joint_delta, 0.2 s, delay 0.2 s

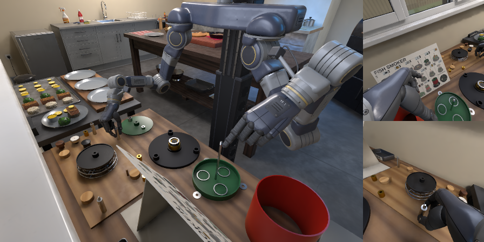R joints 63 27 -65 96 48 -69 5, 501 -171 57, -7 40 -91, 98 17 0, 2, tips 15 35 124, 16 61 125, 7 44 69, -10 40 60, -21 40 55. L joints 74 50 -26 109 78 -115 7, 372 352 282, -5 -37 -93, -99 13 0, 72, tips 15 12 123, 15 -106 124, 6 -44 75, -10 -40 66, -21 -39 60. Torso joints 590. Base. Camera 741 526 582, -56 -61 -56, -74 67 0

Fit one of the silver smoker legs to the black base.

R484478458624451438594498t501513495i502487495m500500496r500501497l500501497 L500502501500501500501499t500500500i500500500m500500500r500500500l500499500 T499 B500500500
